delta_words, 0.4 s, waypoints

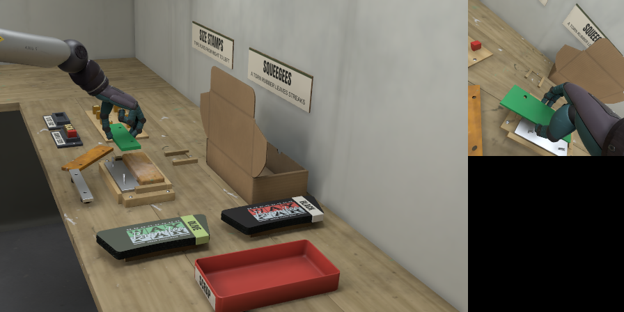R -262 518 1424, 1 100 1, 91 -2 41, 43, tips 15 16 124, 24 73 125, 6 74 125, -10 42 56, -22 42 51. Base. Camera 631, 1 37 93, 100 -4 0

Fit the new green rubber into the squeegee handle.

R left 32 down 28 near 86 tipaway 0 close 14t501519497i499491499m500492498r500499500l501499500 B500500500
